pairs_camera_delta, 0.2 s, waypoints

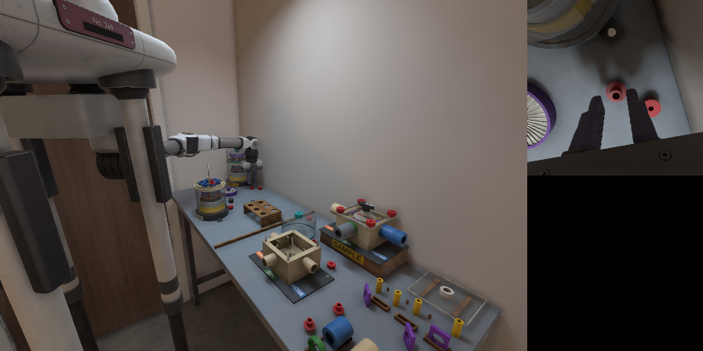R -68 32 1349, -1 92 38, 92 -14 37, 26. Base. Camera 491, -2 -95 -31

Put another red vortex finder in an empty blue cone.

position x=+1 y=+21 z=+6 rotation rx=-0.4 ry=+0.1 rz=+0.0 | base forward=+0 left=+0 turn_left=+0.0
